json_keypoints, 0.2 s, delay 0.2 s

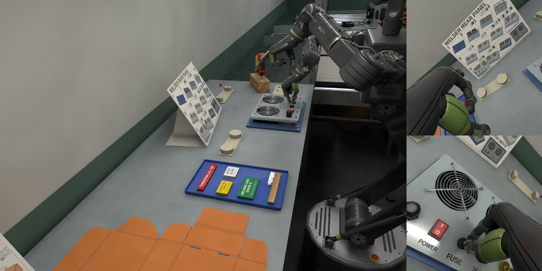R 387 -48 86, -14 -2 -99, 99 0 -14, 0, tips 16 36 125, 17 52 126, 6 45 62, -10 43 56, -22 42 51. L 404 267 329, -1 -1 -100, -100 1 1, 61, tips 14 -6 125, 19 -31 88, 4 -132 119, -9 -33 67, -19 -34 62. Base. Camera 239 1443 690, 34 -81 -47, -93 -35 -7
{"right": {"points": [404.3, -45.8, 204.8, 377.0, -47.7, 87.5, 396.8, -47.7, 84.6], "thumb": [16.0, 36.1, 124.6], "index": [16.6, 51.7, 125.6], "middle": [6.2, 44.7, 62.4], "ring": [-10.1, 43.2, 55.6], "little": [-22.1, 42.2, 50.6]}, "left": {"points": [405.2, 267.6, 448.7, 363.4, 267.0, 329.2, 444.1, 266.3, 328.2], "thumb": [13.7, -5.6, 124.8], "index": [19.4, -30.8, 87.7], "middle": [4.4, -131.7, 118.6], "ring": [-9.2, -32.8, 67.1], "little": [-19.3, -33.7, 62.0]}, "base": [0.0, 0.0, 0.000]}

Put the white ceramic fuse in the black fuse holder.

{"right": {"points": [388.5, -45.5, 204.0, 374.2, -47.5, 84.5, 394.2, -47.5, 83.8], "thumb": [17.7, 48.6, 120.7], "index": [17.3, 47.3, 123.5], "middle": [6.2, 44.8, 62.4], "ring": [-10.2, 43.4, 55.6], "little": [-21.8, 42.2, 50.6]}, "left": {"points": [404.9, 267.7, 448.7, 363.2, 267.1, 329.1, 444.1, 266.4, 328.2], "thumb": [13.8, -5.3, 124.8], "index": [19.4, -30.8, 87.6], "ring": [-9.7, -32.6, 67.1], "little": [-18.4, -33.8, 62.1]}, "base": [0.0, -0.1, 0.000]}
